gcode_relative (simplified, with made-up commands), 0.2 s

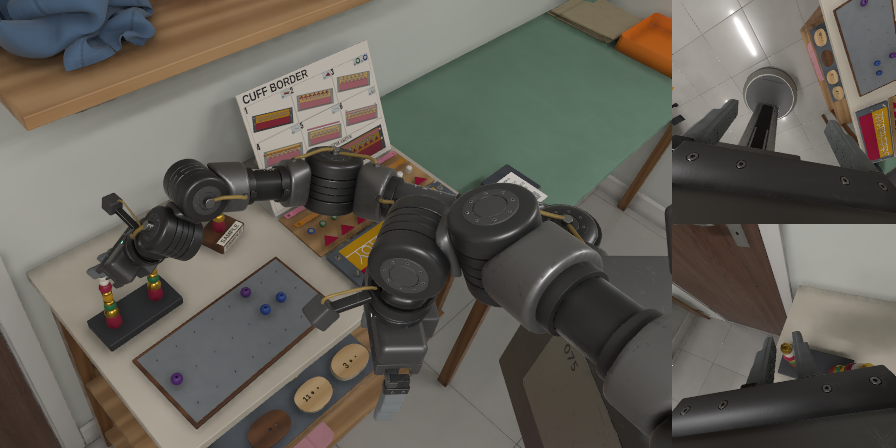R 785 -395 201, 66 -26 -71, -37 -93 0, 22. L 383 -56 446, 0 0 -100, 0 -100 0, 110. Base. Camera 536 291 1060, -15 -67 -73, -99 9 12

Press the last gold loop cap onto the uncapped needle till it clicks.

G4 P0
